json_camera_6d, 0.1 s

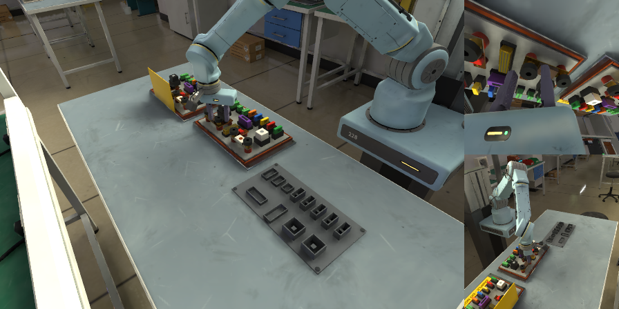R -60 -122 863, 6 75 65, -96 -15 25, 41. Base. Camera 533, -6 -76 -65
{"arm": {"position": [-0.060, -0.122, 0.863], "rotation": [-0.287, 0.641, -0.712, -0.956, -0.145, 0.254], "gripper": 0.041}, "base": [0.000, 0.000, 0.000]}

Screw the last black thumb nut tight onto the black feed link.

{"arm": {"position": [-0.061, -0.115, 0.856], "rotation": [0.204, 0.632, -0.748, -0.977, 0.176, -0.117], "gripper": 0.041}, "base": [0.000, 0.000, 0.000]}
